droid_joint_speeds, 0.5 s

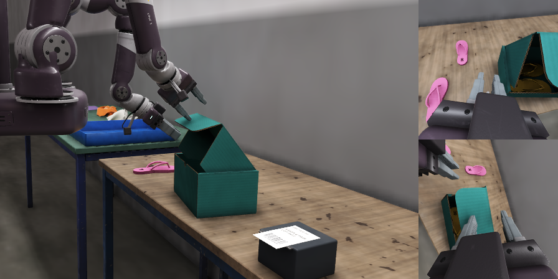R joints -26 10 37 117 -11 -35 -64, 457 29 1063, 65 43 -63, 69 1 72, 56. L joints -1 15 61 111 0 -61 -8, 439 184 959, 79 -1 -61, -10 -99 -11, 22. Torso joints 790. Base. Camera 104 -1220 1204, 30 94 -18, 95 -30 3

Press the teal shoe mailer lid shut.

[0.00, 0.00, 0.00, 0.00, 0.01, 0.00, 0.00, 0.41, 0.08, 0.30, -0.58, -0.50, -0.03, 1.19, -0.65, 0.77, 0.000, 0.000, 0.000, 0.000]
